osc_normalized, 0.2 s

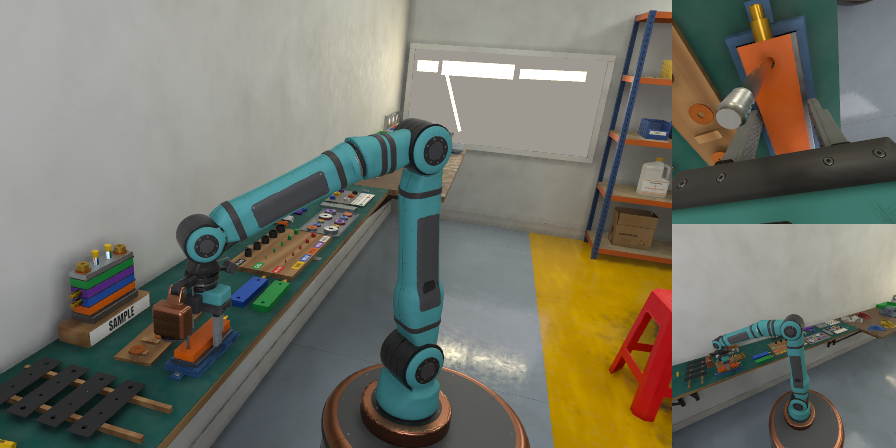R 592 228 839, 0 0 -100, -92 39 0, 56. Base. Camera 435 1218 1442, -11 -94 -32, -99 9 6

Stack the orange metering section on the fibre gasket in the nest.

[0.000, 0.000, 0.000, 0.000, 0.000, 0.000, -0.01, 0.000, 0.000, 0.000]
